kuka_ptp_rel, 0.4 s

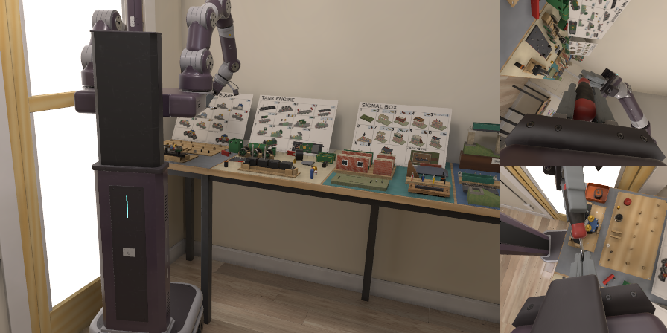R joints 15 14 42 97 42 49 -147, 378 -156 244, -7 54 -84, 99 14 1, 5. L joints -6 30 65 84 -77 -86 -68, 364 -60 246, 13 -99 -7, 37 -2 93, 30. Torso joints 829. Base. Camera -1618 -545 507, 96 8 -26, 9 -100 3

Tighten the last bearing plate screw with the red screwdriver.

R: GRIP(0.0)
L: PTP_REL {A1 0.03, A2 0.05, A3 -0.16, A4 -0.10, A5 -0.44, A6 0.11, A7 0.22}
L: GRIP(53.6)
